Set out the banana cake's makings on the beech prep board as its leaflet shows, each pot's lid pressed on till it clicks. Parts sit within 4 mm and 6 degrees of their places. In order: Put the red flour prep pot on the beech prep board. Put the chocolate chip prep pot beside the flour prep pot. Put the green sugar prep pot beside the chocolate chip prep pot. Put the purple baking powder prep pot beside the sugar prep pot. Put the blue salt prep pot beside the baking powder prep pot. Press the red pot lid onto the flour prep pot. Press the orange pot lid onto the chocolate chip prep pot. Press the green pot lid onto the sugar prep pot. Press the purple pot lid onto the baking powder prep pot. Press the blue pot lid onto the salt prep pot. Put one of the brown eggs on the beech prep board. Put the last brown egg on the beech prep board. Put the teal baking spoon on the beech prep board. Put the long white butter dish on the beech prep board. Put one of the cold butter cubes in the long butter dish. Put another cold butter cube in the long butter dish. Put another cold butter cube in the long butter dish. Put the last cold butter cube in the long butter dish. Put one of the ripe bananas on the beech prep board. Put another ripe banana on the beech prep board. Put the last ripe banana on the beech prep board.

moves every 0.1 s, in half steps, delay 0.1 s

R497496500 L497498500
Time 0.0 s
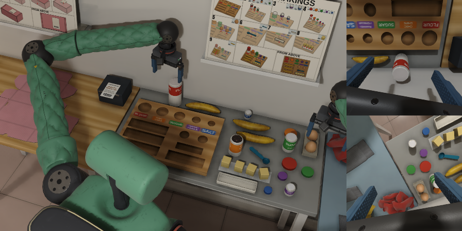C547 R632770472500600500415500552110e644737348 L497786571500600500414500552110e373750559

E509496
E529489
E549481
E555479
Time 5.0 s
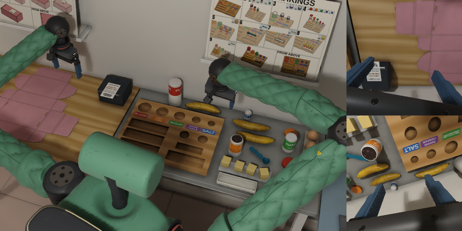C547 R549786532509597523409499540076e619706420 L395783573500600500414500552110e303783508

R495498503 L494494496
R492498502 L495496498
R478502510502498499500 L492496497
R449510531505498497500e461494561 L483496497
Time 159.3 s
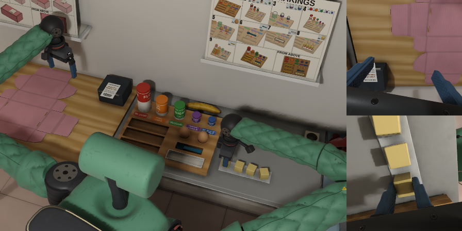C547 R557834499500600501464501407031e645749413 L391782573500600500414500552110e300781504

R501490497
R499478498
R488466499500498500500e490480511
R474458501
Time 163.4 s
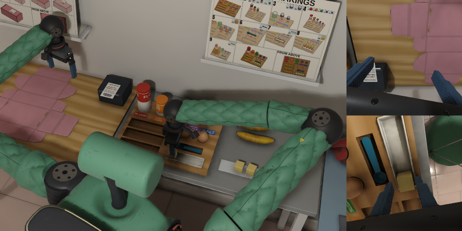C547 R507822504500600500468500405043e617732452 L391782573500600500414500552110e300781504

R589502482e555516434
R597502480500502500500e557522426
R602502477e558526419
R602502477499502498500e554528418
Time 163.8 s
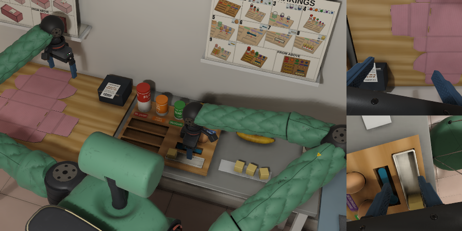C547 R525823501499600500467500406052e630736437 L391782573500600500414500552110e300781504

R601504480499504498500e548528419
R600504481e543528419
R600502481502502499500e540528416
R599504479502504499500e534528419
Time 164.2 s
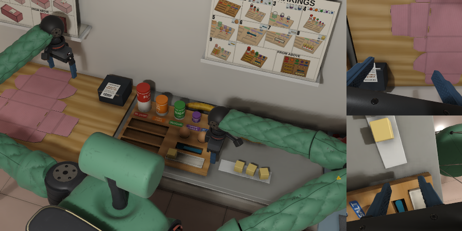C547 R547824497500600500465500406052e641741417 L391782573500600500414500552110e300781504

R584506482e526526434
R568508485e518524454
R544510490
R526508494
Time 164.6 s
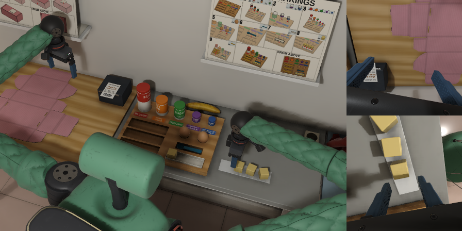C547 R566826493500600501464501407052e648747400 L391782572500600500414500552110e300781504

hold
R503498496500502500500
hold
R501498497
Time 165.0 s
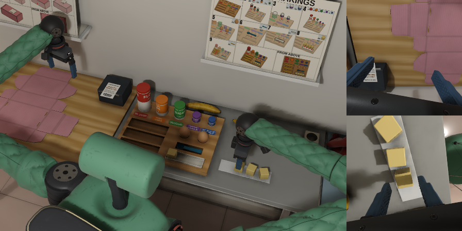C547 R570827493500600501463500407052e649749397 L391782573500600500414500552110e300781504

hold
R502504499
R500512500
R499524498
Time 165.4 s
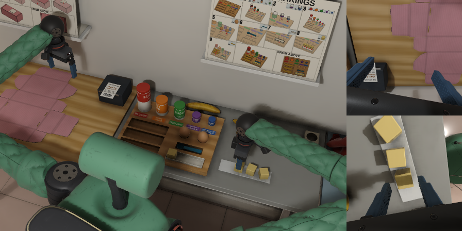C547 R570828493500600501463500407052e649749397 L391782573500600500414500552110e300781504

R501530497
R501526497
R501514497
R498506496
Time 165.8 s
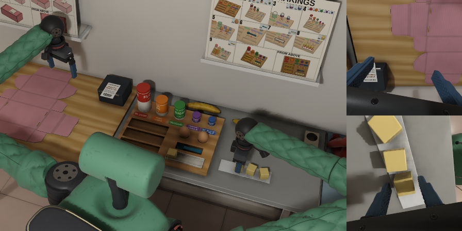C547 R570834493500600500463500407052e650752399 L391782573500600500414500552110e300781504

hold
R501498497
R501498497499500498477
Re496494511
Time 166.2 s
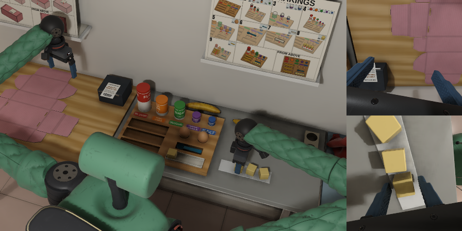C547 R570835493500600500463500407052e650752399 L391782573500600500414500552110e300781504

hold
hold
hold
hold
R501488497
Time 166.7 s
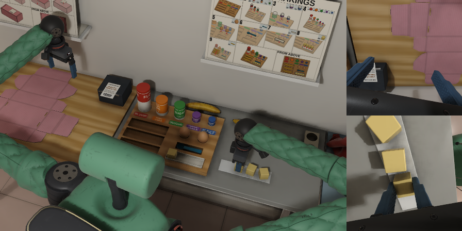C547 R570835493500600500463500407031e649751399 L391782573500600500414500552110e300781504

R499478498
R487472500501498502500
R472470502
R448470507500498500500e481472549
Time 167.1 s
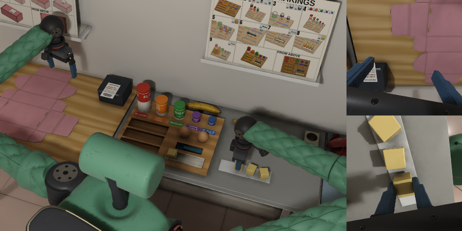C547 R568831493500600500464500407031e649750399 L391782573500600500414500552110e300781504

R424470512500498500500e472464571
R409470513500496500500e467466583
R400468513e460466588
R396470515500498500500e451466597
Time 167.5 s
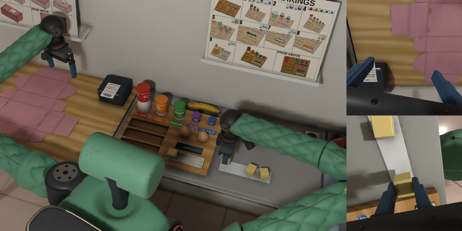C547 R553825496500600500465500406031e643743412 L390782573500600500414500552110e300781504

R398476514501496502500e448470594
R398484514501496502500e446476595
R400490513e441480595
R411494514500498500500e443486585
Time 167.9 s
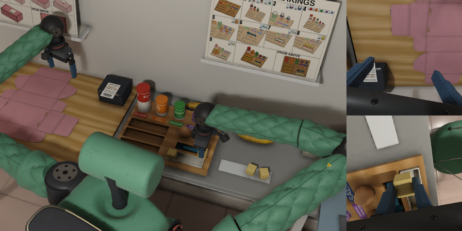C547 R530820499500600500468500405031e632735432 L391782573500600500414500552110e300781504

R426498511e451494573
R449504505501498502500e466500550
R471504500
R488502499
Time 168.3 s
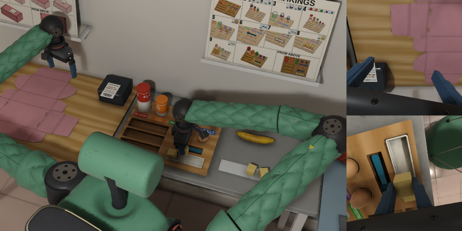C547 R513820502501600500469500405031e621732446 L391782573500600500414500552110e300781504

hold
hold
hold
R501502497503498501500
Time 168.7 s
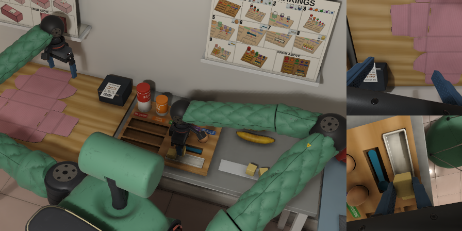C547 R512821502500600500469500405031e620732447 L391782573500600500414500552110e300781504

R503508496
R503518496
R501526497
R499530498
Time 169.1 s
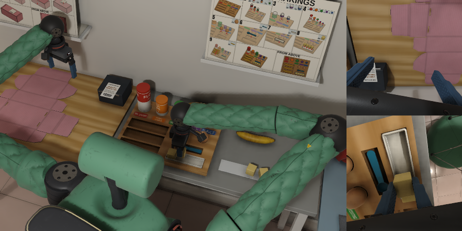C547 R512824502500600501470501405031e621733448 L391782573500600500414500552110e300781504

R501528497
R501520497
R501510497
hold
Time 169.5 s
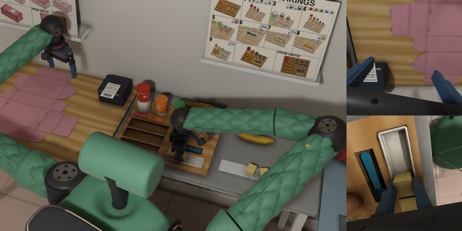C547 R512830502500600501470501405031e621737450 L391782573500600500414500552110e300781504

hold
R499498498
hold
R501498497
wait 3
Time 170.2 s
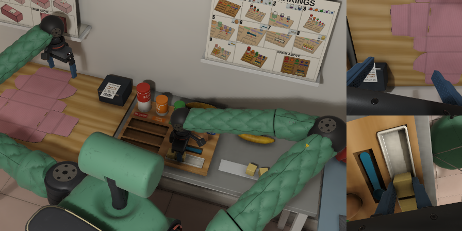C547 R512830502500600501470501405031e621737450 L391782573500600500414500552110e300781504

hold
R501498497500500500510
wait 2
R501498497
R501492497
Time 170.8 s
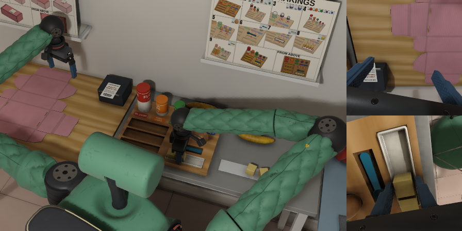C547 R512831502500600501470501405041e621737450 L391782573500600500414500552110e300781504

R501482497e496492500
R501472497e496488497
R501462497e497484495
R509462496
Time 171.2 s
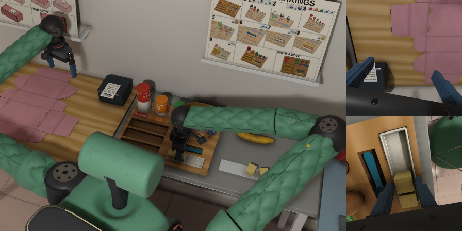C547 R512826502500600501470501405041e621735449 L391782573500600500414500552110e300781504

R523472493500502500500
R543486488500506500510
R566494484500506500500
R585500479500506500500e549518432
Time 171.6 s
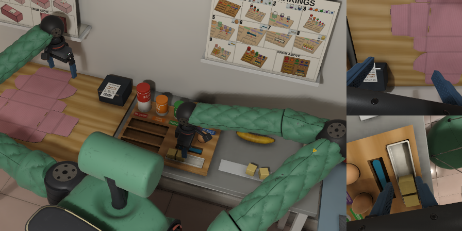C547 R519822501500600501467501405050e625733443 L391782573500600500414500552110e300781504

R598504477500508500500e552520419
R600502478500508500500e550524416
R607504477499508498500e550530411
R606502480499508498500e545530414
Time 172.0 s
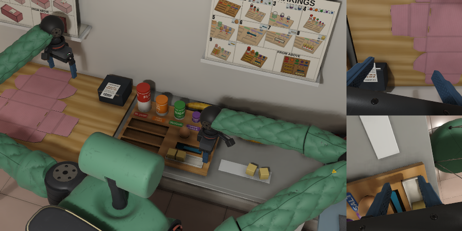C547 R541823496499600501462501407051e637738424 L391782573500600500414500552110e300781504

R605504478500508500500e538530413
R603504479500508500500e533530416
R605504478499508498500e531532416
R597506480499508498500e523528429
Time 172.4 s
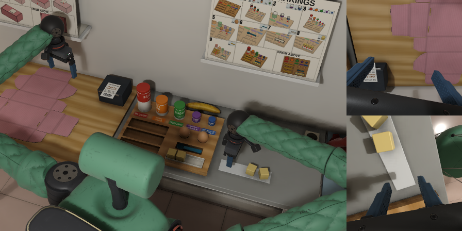C547 R564824492499600501457500410051e646744402 L391782573500600500414500552110e300781504

R581510483501508497500e517526443
R560512487e512522461
R538510491499502498500e507516481
R520506495500502500500e501506497
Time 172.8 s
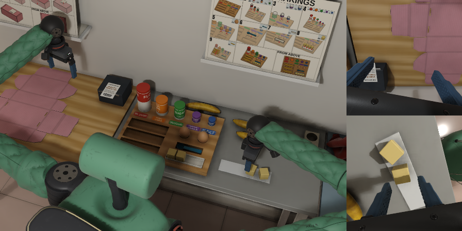C547 R580827489500600501453501412051e651750388 L391782573500600500414500552110e300781504

Re500504504
hold
R501498497
hold
R501502497
R499508498
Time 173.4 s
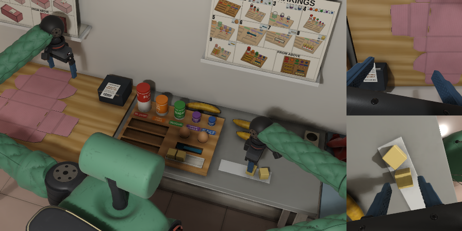C547 R581827489500600501452501412051e651751386 L391782573500600500414500552110e300781504

R499516498
R501526497
R501528497
R502520499
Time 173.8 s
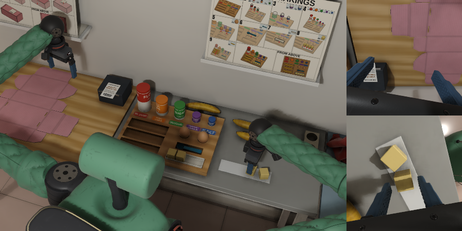C547 R581831489500600501452501412051e652753387 L391782573500600500414500552110e300781504

R499510498500500500500
hold
R501498497
R501498497500500500478
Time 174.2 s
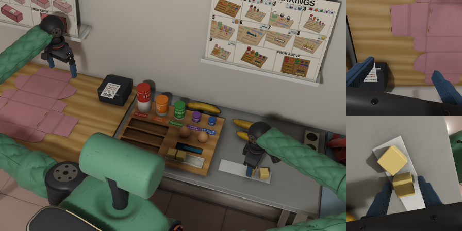C547 R581835489500600500452500412051e652754388 L391782573500600500414500552110e300781504

hold
hold
hold
hold
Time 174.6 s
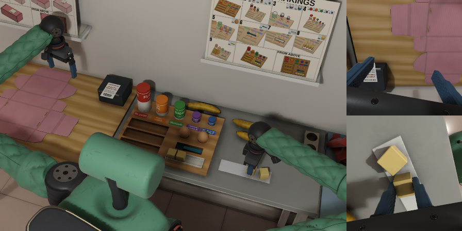C547 R581835489500600500452500412031e652754388 L391782573500600500414500552110e300781504

R501498497500500500497
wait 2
R502488499
R499480498
R491476500e496484511
R480476501500498500500
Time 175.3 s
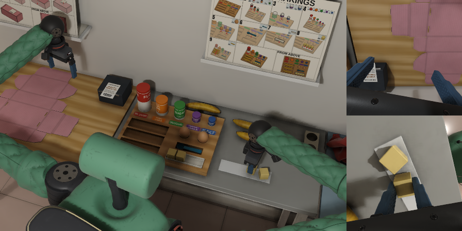C547 R581833490500600500452500412031e652754387 L391782573500600500414500552110e300781504

R460476504500494500500
R442478508500494500500
R423478510500494500500e480472569
R410478512500492500500e475468581
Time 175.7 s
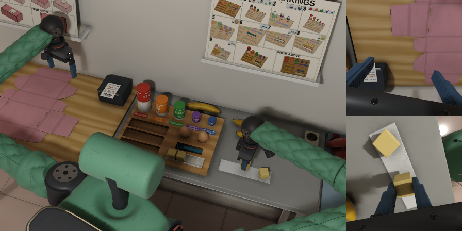C547 R573828491500600500455500411031e650749394 L391782573500600500414500552110e300781504

R404476513500490500500e469466588
R405478515501492502500e467470587
R405478515501492502500e461472590
R406482512501492502500e458472587
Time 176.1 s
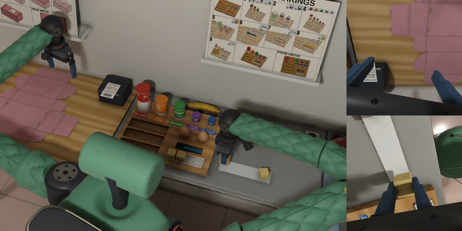C547 R552823494501600500460500408031e643741411 L391782573500600500414500552110e300781504

R404484513501492502500
R410486512500492500500
R421490511500492500500
R439496507501494502500e462492560
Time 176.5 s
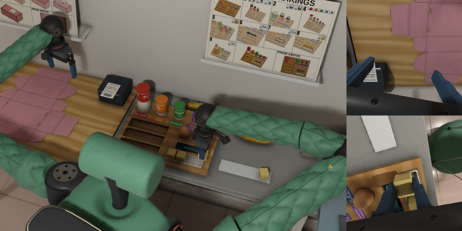C547 R531820498501600500466500406031e633735430 L391782573500600500414500552110e300781504

R458500505e473496544
R477502502e482502531
R491502500
R496500497
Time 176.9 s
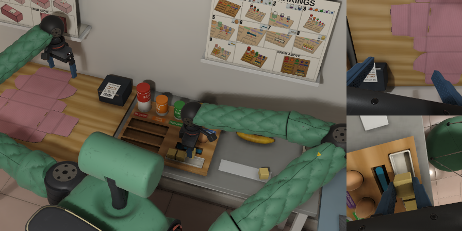C547 R521820499500600500469500405031e627733439 L391782573500600500414500552110e300781504

hold
R501498497500498500500
hold
hold
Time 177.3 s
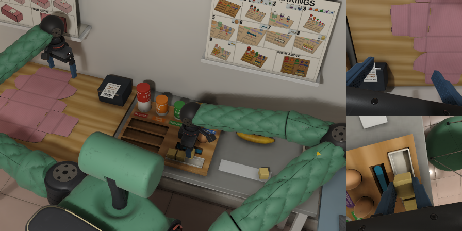C547 R520821499500600500469500405031e627733439 L391782573500600500414500552110e300781504

R501502497
R501508497
R501518497
R501526497
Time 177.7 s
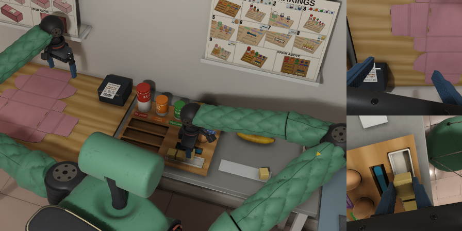C547 R520822499500600500470500405031e627734440 L391782573500600500414500552110e300781504

R501528497
R501526497
R501520497e495510513
R499512498
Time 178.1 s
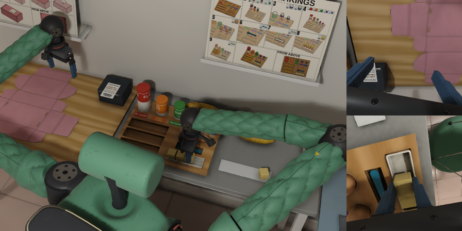C547 R521828499500600500469500405031e627738442 L391782573500600500414500552110e300781504

R499504498
hold
hold
R501498497500500500511
hold
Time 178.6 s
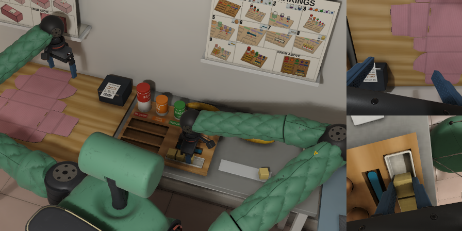C547 R520830499500600500469500405031e627738443 L391782573500600500414500552110e300781504

hold
hold
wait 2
R501492497
R501484497
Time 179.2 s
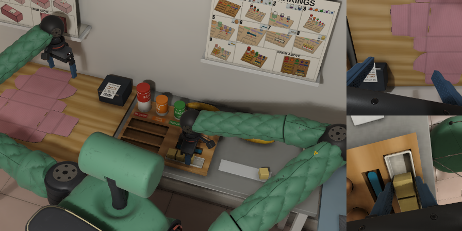C547 R521830499500600500469500405042e627738443 L391782573500600500414500552110e300781504

R501472497
R501462497
R505464497
R515474495500496500500
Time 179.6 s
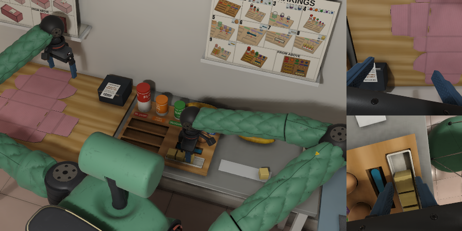C547 R521825499500600500470500405042e627736441 L391782573500600500414500552110e300781504

R531486492500494500510
R549496487500492500500e528512462
R569504482500490500500e541518442
R585506479500488500500e546526429
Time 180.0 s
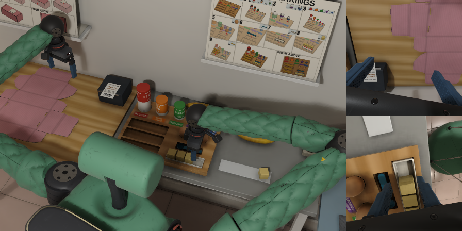C547 R527822498500600500474500404052e632736433 L391782573500600500414500552110e300781504

R596508478500486500500e549534418
R600504478502486499500e546536416
R598500477502486499500e540534416
R596500478500486500500e533532417
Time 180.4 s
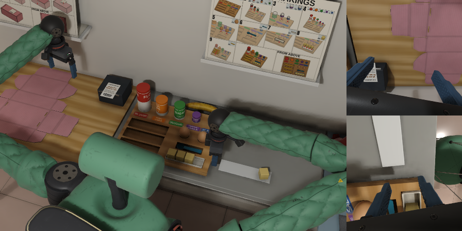C547 R548824494499600501483501401052e642743414 L391782573500600500414500552110e300781504

R596502478499488498500e530532419
R600500476499488498500e525532419
R600500476500486500500e521530419
R596500478500486500500
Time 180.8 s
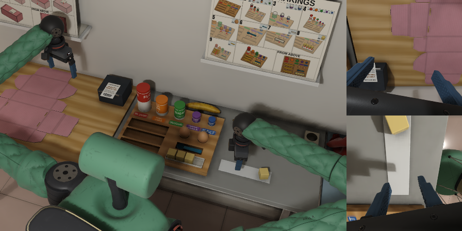C547 R569824490500600500493500400052e650749394 L391782573500600500414500552110e300781504

R586502481499488498500
R573506485501490497500
R555510489502494499500
R533510491500496500500e503510483
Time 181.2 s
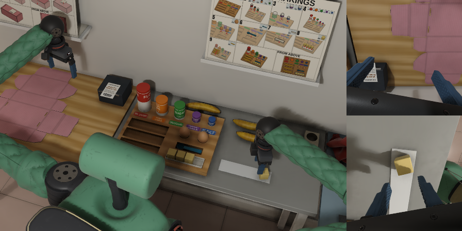C547 R588825486500600500503500400052e653756378 L391782573500600500414500552110e300781504

R514506493
R505500497
hold
hold
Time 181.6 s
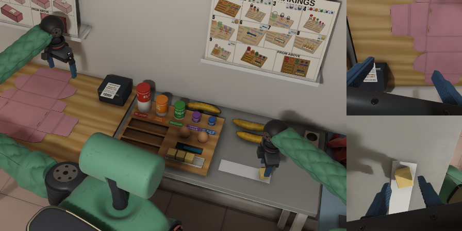C547 R593827485500600500505500400052e653758375 L391782573500600500414500552110e300781504

hold
R501504497500498500500
R501512497500496500500
R499524498
R498530496
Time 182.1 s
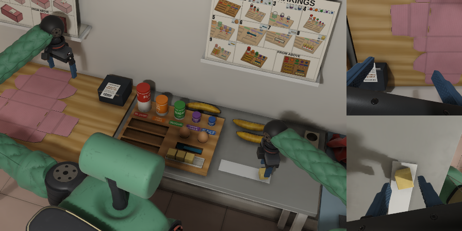C547 R593829485500600500506500400052e654758375 L391782573500600500414500552110e300781504

R500526496
R501516497
hold
hold
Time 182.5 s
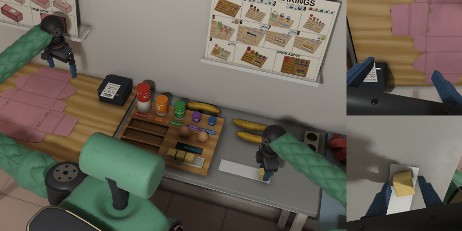C547 R593834485500600500506500400052e654761376 L391782573500600500414500552110e300781504

R501498497502500499477
R501498497
hold
hold
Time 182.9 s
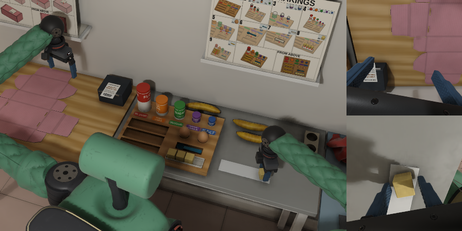C547 R593835485500600501506501400041e654761376 L391782573500600500414500552110e300781504

hold
hold
R499488498
R499480498
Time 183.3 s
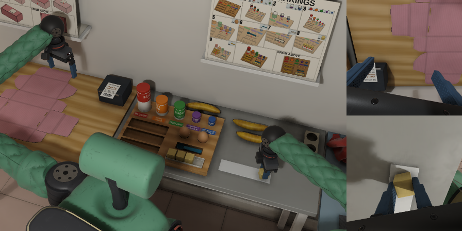C547 R593834485500600501506501400031e654761376 L391782573500600500414500552110e300781504

R491476500500502500500e496486515
R479478501500506500500e495480522
R456480506500510500500e493478541
R436482511500512500500e492478557
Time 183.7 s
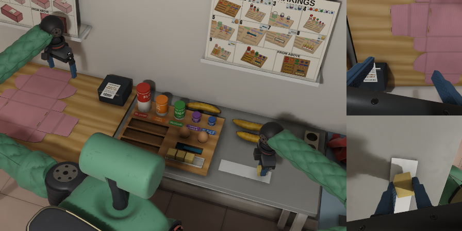C547 R589830486500600501503501400031e653758377 L391782573500600500414500552110e300781504

R418484515500514500500e489472574
R406484516500516500500e484468586
R400482515500516500500e479466590
R400480515501516502500e473464591
